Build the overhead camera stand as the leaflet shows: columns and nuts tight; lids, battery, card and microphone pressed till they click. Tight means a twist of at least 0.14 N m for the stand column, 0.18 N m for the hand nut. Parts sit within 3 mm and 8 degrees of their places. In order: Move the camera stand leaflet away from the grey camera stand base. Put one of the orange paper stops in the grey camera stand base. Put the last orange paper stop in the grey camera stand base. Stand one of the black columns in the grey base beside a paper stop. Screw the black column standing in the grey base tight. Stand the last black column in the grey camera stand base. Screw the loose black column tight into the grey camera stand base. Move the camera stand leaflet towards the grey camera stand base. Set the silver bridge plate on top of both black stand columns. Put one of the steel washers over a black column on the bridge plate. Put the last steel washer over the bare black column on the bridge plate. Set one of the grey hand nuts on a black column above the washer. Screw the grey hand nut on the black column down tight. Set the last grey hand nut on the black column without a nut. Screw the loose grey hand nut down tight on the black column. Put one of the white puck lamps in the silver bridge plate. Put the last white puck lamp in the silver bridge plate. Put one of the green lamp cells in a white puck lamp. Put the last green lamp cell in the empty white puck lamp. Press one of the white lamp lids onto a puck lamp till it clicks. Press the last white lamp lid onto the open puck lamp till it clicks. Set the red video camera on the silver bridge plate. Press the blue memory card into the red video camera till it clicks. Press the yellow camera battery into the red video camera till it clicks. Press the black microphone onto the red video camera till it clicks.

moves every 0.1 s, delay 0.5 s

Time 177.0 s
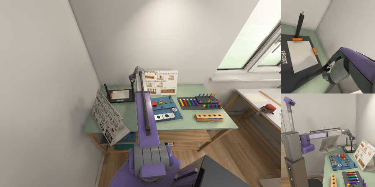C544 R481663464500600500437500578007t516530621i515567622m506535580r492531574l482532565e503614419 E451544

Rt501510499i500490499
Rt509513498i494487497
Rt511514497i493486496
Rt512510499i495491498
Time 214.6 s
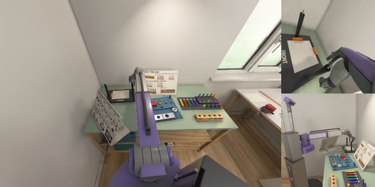C543 R476660465500600500437500578054t515512622i523586623m506575623r491532579l482532570e498612420 E451544

Rt500503500i500495500m500495500
Rt499504500i500495500m500495500
Rt499505500i500496500m500495500
Rt500505500i500496500m500495500
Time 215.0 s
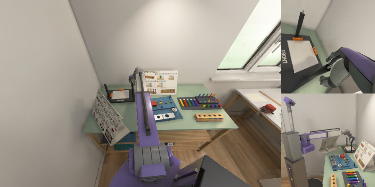C543 R476660465500600500437500578043t515516622i523579623m507569623r491532579l482532570e498612420 E451544

Rt500506500i500496500m500501500
Rt500506500i500496500m500501499
Rt500506500i500496500
Rt500506500i500495500
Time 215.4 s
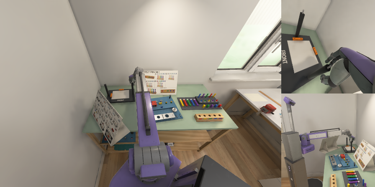C543 R476660465500600500437500578033t515520622i523573623m506563623r491532579l482532570e498612420 E451544

Rt500505500i500495500
Rt500501499i500495499
Rt500500499i500495499
Rt501512496m499495498r500499498l500500499
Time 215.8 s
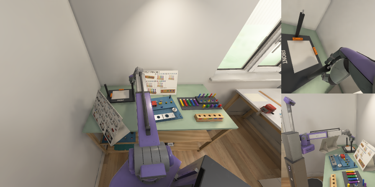C543 R476660465500600500437500578023t515527622i523568623m507563623r491532579l482532570e498612420 E451544

Rt502523492i498491498m499490496r500499496l501500497
Rt503523491l502499496
Ri498490497r500499496l502499496
Ri499489497m500491496r500499496l501499496
Rt503523491i499488497m500490496r500499496l501499496
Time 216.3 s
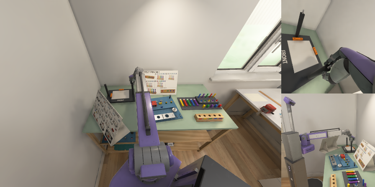C544 R481664464500600500437500578019t515529622i524562623m507563623r491532579l482532570e503616420 E451544

R500499500500501500500t503527488i498486496m500488495r500499496l501499496
R500499500500506500500t503529487i497485496m499487494r500499496l501500497
R500499499500511500500r500499496l500500498
R499499499500514500500r500499496l500500498
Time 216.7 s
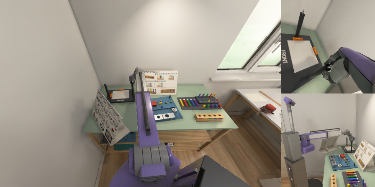C544 R481665464500600500437500578015t515532622i523563623m506562622r491531575l484531565e503616419 E451544

R500499500500515500500
R500499500500513500500t507529486r500500496l500501499
R501499500501511500500
R501499500501510500500
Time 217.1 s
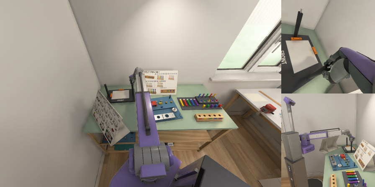C544 R481664464500600500442500581014t514532622i524562623m506561622r492529570l484530560e502616419 E451544

R501498500500510500500t510529486r500500496l500501500
R501499500500510500500
R501499500500510500500
R501498500500508500500t512529486
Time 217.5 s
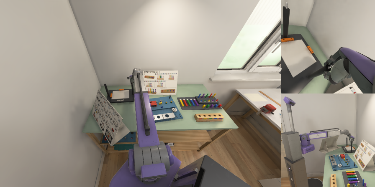C543 R476661464500600500458500591014t511532622i524560622m505561622r492529567l483530558e494612416 E451544

R501498500500505499500
R501499500500504499500t514529486m500486494
R501499500500504500500
R501498500500504500500
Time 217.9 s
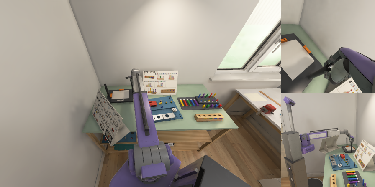C543 R476661464499600500471500596013t509533621i524560622m505562622r492529564l483531557e491612414 E451544

R501499499500500500500t515530486
hold
hold
Rt516530485i497487496
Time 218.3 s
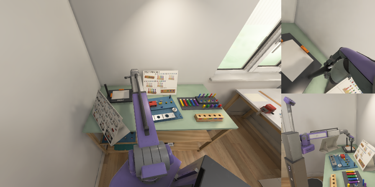C543 R476661464500600500478500598013t509533621i524560622m506562622r492529564l483531556e489612413 E451544

hold
R500499500t514529487i497488496
Rt508514495i498494498m500493497r500500499
Rt499500500i500499500m500501500r500500501l501500500
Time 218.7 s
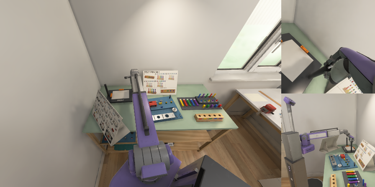C543 R476661464500600500478500598013t510533622i524560622m506562622r492529564l483531556e489612413 E451544

Rt500499500i500500501r499500500l500500499
Rm500501500r500500499l499500500
Rt501500500i500501500m500501500r500500499l500500501
Rt501499500m500502500l500500501
